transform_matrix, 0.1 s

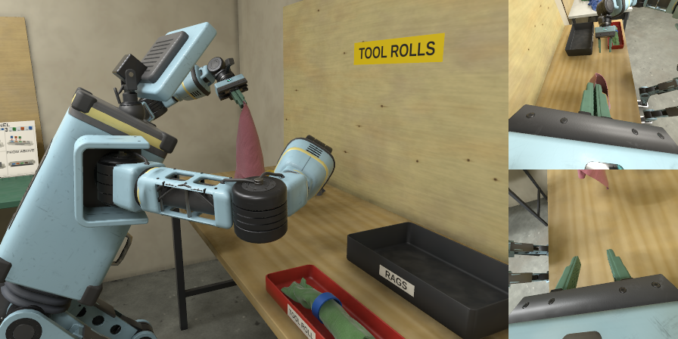R 510 -170 152, 1 69 -73, 100 0 1, 49. L 532 201 387, 12 -81 -57, -95 8 -31, 2. Base. Camera 11 -1136 501, 37 90 -24, 92 -39 -2
right matrix: -0.002 1.000 0.007 0.510 0.727 -0.003 0.687 -0.170 0.687 0.007 -0.727 0.152; gripper: 0.049
left matrix: -0.293 -0.949 0.118 0.532 -0.579 0.077 -0.812 0.201 0.761 -0.306 -0.572 0.387; gripper: 0.002
base: 0.000 0.000 0.000

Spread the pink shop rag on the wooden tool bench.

right matrix: -0.002 1.000 0.006 0.514 0.697 -0.003 0.717 -0.158 0.717 0.006 -0.697 0.151
left matrix: -0.273 -0.952 0.137 0.533 -0.570 0.046 -0.820 0.173 0.775 -0.302 -0.556 0.391
